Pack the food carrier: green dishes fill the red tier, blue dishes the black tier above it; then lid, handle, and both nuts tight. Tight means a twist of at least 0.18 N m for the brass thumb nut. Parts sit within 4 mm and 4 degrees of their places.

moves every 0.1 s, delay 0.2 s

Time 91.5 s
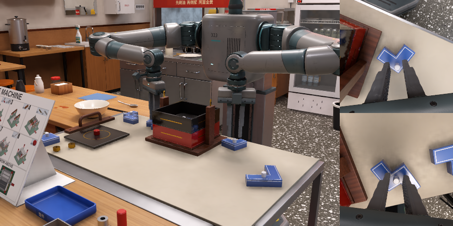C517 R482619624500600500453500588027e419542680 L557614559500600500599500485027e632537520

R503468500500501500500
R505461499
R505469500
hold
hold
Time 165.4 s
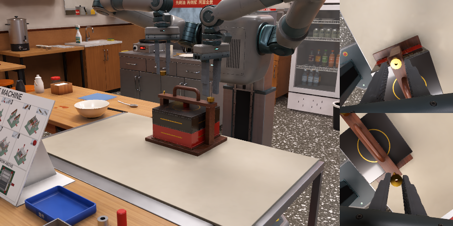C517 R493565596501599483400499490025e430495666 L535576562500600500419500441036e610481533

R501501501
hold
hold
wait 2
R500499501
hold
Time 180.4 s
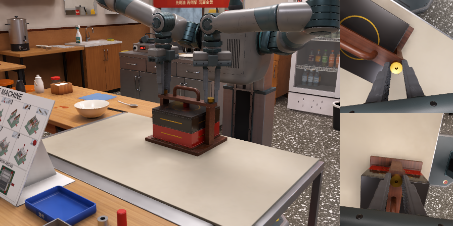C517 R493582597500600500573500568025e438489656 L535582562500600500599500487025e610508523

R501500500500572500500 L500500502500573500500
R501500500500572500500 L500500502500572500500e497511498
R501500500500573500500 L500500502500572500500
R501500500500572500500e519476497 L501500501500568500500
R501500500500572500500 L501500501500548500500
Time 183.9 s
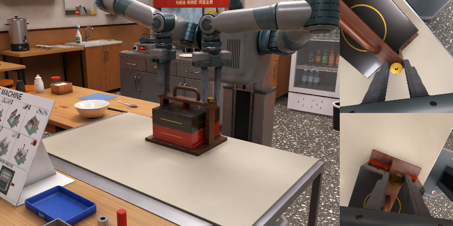C517 R493582597500600500523500597033e435496655 L535582563500600500589500545033e610505524

R500500502500428500500 L500499501500428500500
R500500501500429500500e495517497 L500499501500428500500
R500499501500429500500 L500499501500428500500
R501499501500428500500e496515498 L501499501500428500500e499486505
R500499501500428500500 L501499501500428500500
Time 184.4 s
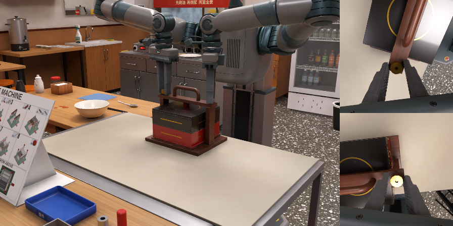C517 R493582597500600500432500574033e433502655 L535582562500600500513500599033e610500525

R500500501500432500500e497513498 L500499501500429500500
R500500501500452500500 L500499502500429500500
L501499501500428500500e497484507
R501499501 L501499501499428500500
L501499501499432500500
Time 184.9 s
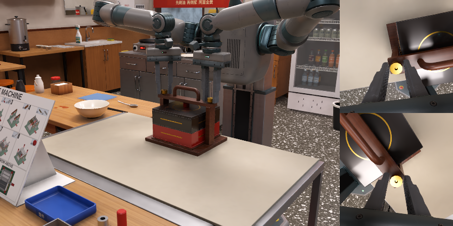C517 R493582597500600500402500483033e432507654 L535582562500600500419500558033e609494527

L500499501499452500500
L500499501500475500500
hold
hold
hold
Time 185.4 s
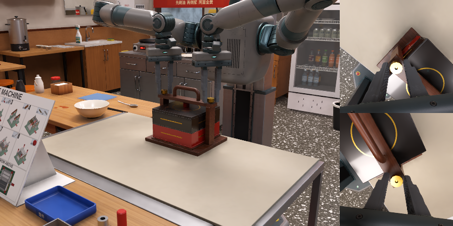C517 R493582597500600500403500476033e432507654 L535582562500600500403500477033e609488530

R500499501500500500467 L501499501500501500467
L501499502500503500500
L501499502500504500500
L500499501500509500500
R501499501499501500500 L500499501500527500500e500506497
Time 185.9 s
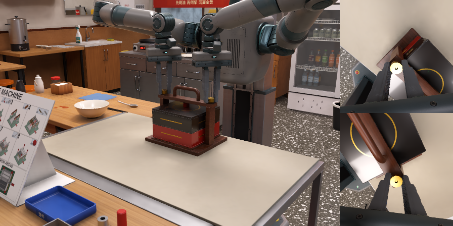C517 R493582597500600500403500476024e432507654 L535582562500600500402500478025e609488530

R501499501499502500500 L500499501500549500500
R501499501499503500500 L500499502500564500500
R501499501500508500500 L500499502500570500500e500516493
R501499501500527500500 L500499502500571500500
R501499501500549500500 L500499502500572500500
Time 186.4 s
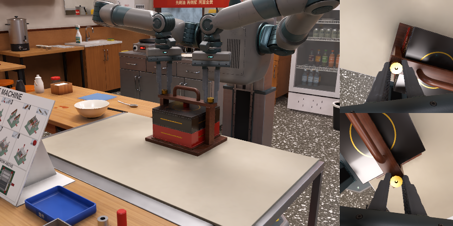C517 R493582597500600500402500480025e432507654 L535582562500600500411500546025e609493528

R501500501500565500500e503489501 L500499501500572500500e501516494
R501500501500570500500 L500499501500572500500
R501500501500571500500e504485501 L500499501500572500500e500514495
R501500501500572500500 L500499501500572500500
R501500501500572500500e505484501 L500499501500572500500e499513495
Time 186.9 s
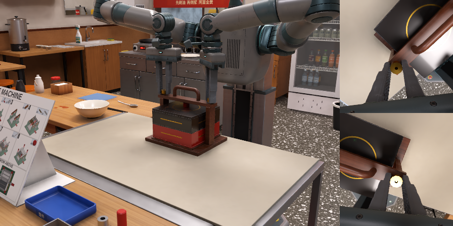C517 R493582597500600500422500563025e433502655 L535582562500600500498500600025e610499525

R501500501500572500500 L500499501500572500500
R501500501500572500500e507484500 L500499501500572500500
R501500501500572500500 L500499501500572500500e498513497
R501500501500572500500 L500499501500572500500
R501500501500572500500e508483500 L500499501500572500500
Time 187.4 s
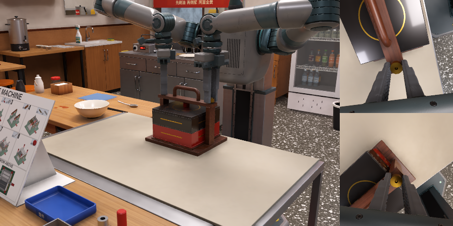C517 R493582597500600500508500600025e435496655 L535582562500600500582500558025e610504524

R501500501500572500500 L500499501500572500500
R501500500500572500500e510481499 L500499501500572500500e498511497
R501500500500572500500 L500500501500572500500
R501500500500572500500e513479499 L500500501500571500500
R501500500500572500500 L500500501500571500500e498510498
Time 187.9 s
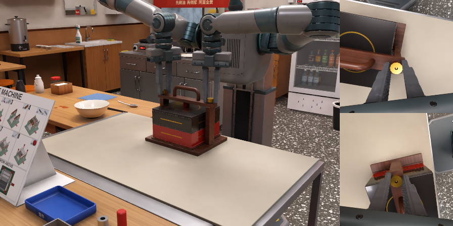C517 R493582597500600500596500529025e439487656 L535582562500600500584500446025e610510522

R501500500500571500500 L500500501499572500500
R501500500500571500500 L500500501499572500500
R501500500500572500500e518477499 L500500501499568500500e498510497
R501500500500572500500 L500500501500548500500
R500500500500572500500 L500500501500525500500
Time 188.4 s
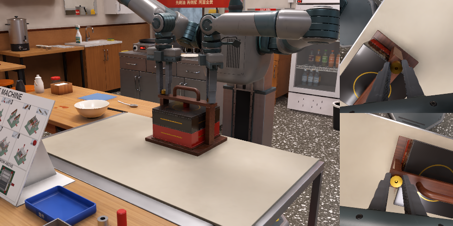C517 R493582597500600500571500430025e446477656 L535582562500600500493500400025e609515521

R500500500500572500500e524474497
R500500500500568500500
R500500500500548500500
R500500501500525500500
hold
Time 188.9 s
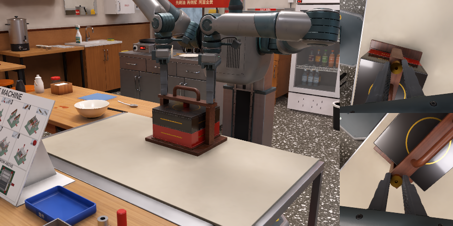C517 R493582597500600500479500402025e455466655 L535582562500600500471500404025e609515521

hold
hold
R500499501500498500515 L500500501500500500515
R500499501500497500508 L500500501500500500508
R500499501500496500500
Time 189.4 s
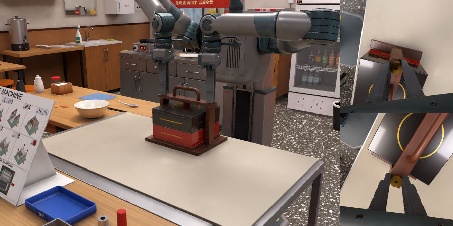C517 R493582597500600500472500404029e456465655 L535582562500600500471500404025e609515521

R501499501500492500500
R501499501500474500500 L501498502500499500500
R500499501500453500500 L501498502500498500500
R500500502500438500500 L500498501500496500500
R499500501499433500500e477526501 L500499501500492500500
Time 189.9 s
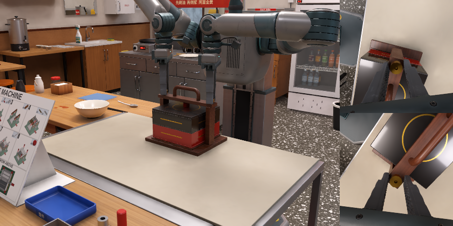C517 R494582597500600500491500400033e455466655 L535582562500600500472500404033e609515521

R500500501499432500500 L500499501499474500500
R500499501499432500500 L501499502499453500500
R501499502500431500500 L500499502500438500500e500493501
R500499502500431500500 L500500501500433500500
R500500501500431500500e486523498 L500499501500432500500e501489502
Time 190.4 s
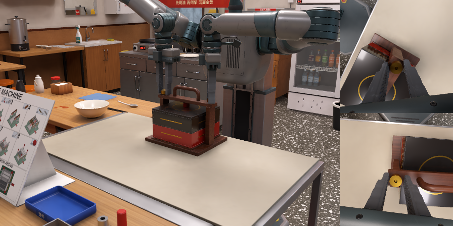C517 R494582596500600500579500439033e445477656 L535582563500600500509500400033e609514521

R500500501499432500500 L500499501500431500500
R500500501499432500500 L500499501500431501500e500489503
R501499502499431500500 L501499501500431500500
R500499502500431500500e491520498 L501499501500432500500
R500500501500431500500 L500499501500431500500
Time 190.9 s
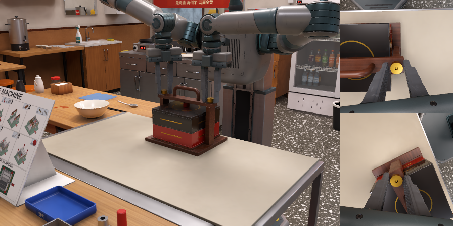C517 R494582597500600500589500546033e438489656 L535582562500600500594500465033e609509522

R500500501500432500500 L500499501500431501500e500489503
R501500501500432500500 L500499502500431501500
R501499501500431500500e494517497 L501499502500432501500e500488503
R501499501500431500500 L501499501500432500500
R500499501500431500500 L500499501500431500500e498488504
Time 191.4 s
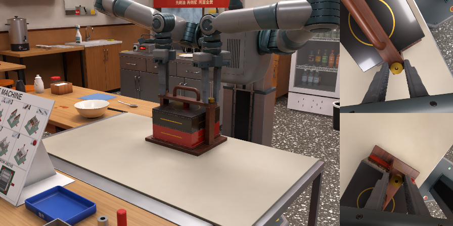C517 R494582597500600500506500600033e435497655 L535582563500600500578500563033e610504524

R500499501499435500500e495516499 L500499501500431500500
R500500501499454500500 L500499501500431500500
L500499501500431501500e500488504
L501499501500431501500
L501499501500435500500
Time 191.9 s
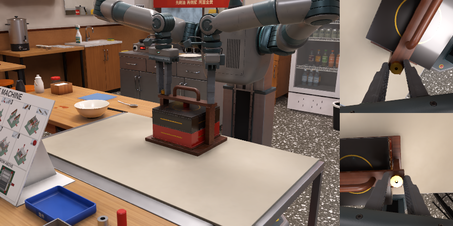C517 R493582597500600500432500573033e433502655 L535582563500600500486500599033e610499525

L501499501500455500500
L500499501500476500500
hold
hold
hold
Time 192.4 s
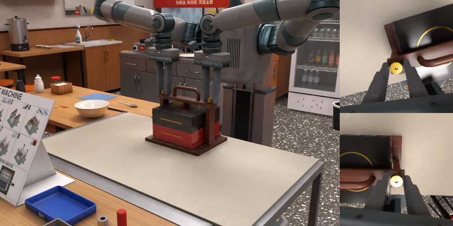C517 R493583597500600500431500572033e433502655 L535582563500600500431500572033e610496526

R500499501500500500467 L500499501500502500467
L500499501500503500500
L500499501500504500500e498499501
L500499501500508500500
R501499501500501500500 L500499501500527500500
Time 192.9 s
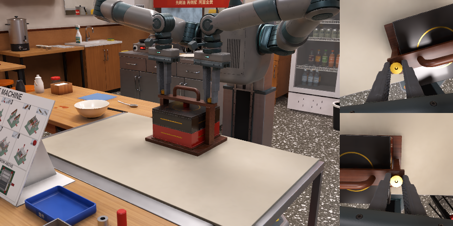C517 R493582597500600500431500572024e433502655 L535582562500600500432500574025e610496526

R501499501500502500500 L500499501500548500500
R501499501500504500500 L500499501500563500500e499513495
R501499501500508500500 L500499501500568500500
R501499501500527500500 L500500502500569500500
R501499501500547500500e504490500 L500500502500569500500e499513496
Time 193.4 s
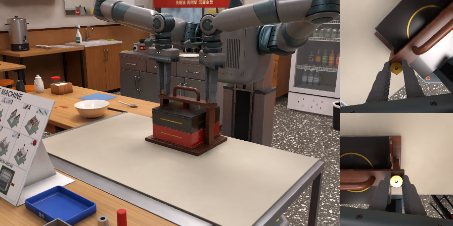C517 R493582597500600500433500574025e433502655 L535582562500600500483500599025e610498526

R501499501500562500500 L500500502500570500500
R501499501501568500500e507484500 L500500502500570500500
R501499501501569500500 L500500502500570500500
R501499501500570500500 L500500502500570500500e499512496
R501499501500570500500 L500500502500570500500
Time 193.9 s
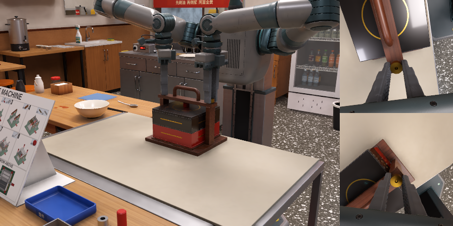C517 R493583597500600500513500599025e435496655 L535582562500600500583500556025e610505523

R501499501500570500500e509482500 L500500502500570500500
R501499501500570500500 L500500502500570500500
R501499501500570500500 L500500502500570500500e497511498
R501499501500570500500 L500500502500570500500
R501499501500570500500e512479499 L500500502500566500500
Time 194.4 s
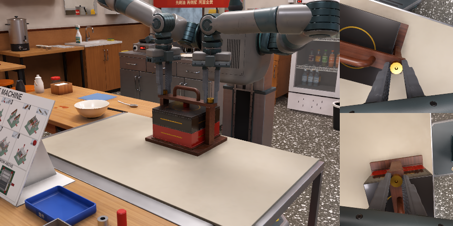C517 R493583597500600500593500538025e439488656 L535582562500600500590500456025e610510522

R501499501500570500500 L500499502500547500500
R501499501500570500500e516477498 L500499501500525500500
R501499501501569500500
R501499501500566500500
R501499501500547500500
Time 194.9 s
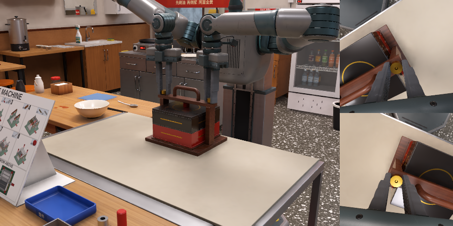C517 R493583597500600500585500447025e443480656 L535582562500600500548500412025e609512522

R501499501500525500500
hold
hold
hold
R500498500500500500515 L500499502500500500515
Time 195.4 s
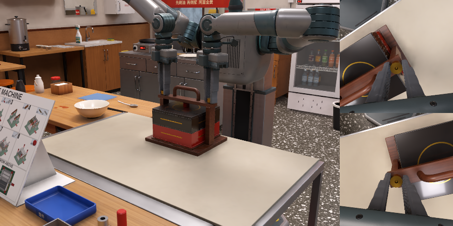C517 R494583597500600500548500412025e447475655 L535582562500600500547500412025e609512522

hold
R500498501 L500498501
R500498502
R500493502 L501493501
R500485501 L501485501
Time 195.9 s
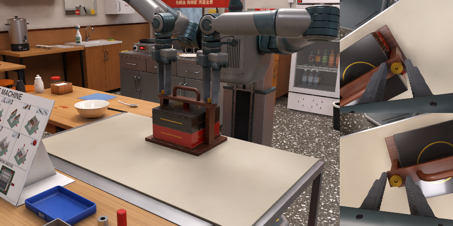C517 R493582597500600500548500412040e447475655 L535582563500600500547500412040e609512522

R501470501e504487512 L501470501
R500457503 L503457502e504476506
R497451513 L512451502e514474506
R494454524 L524454501e525477506
R491468537 L537468500e537488504
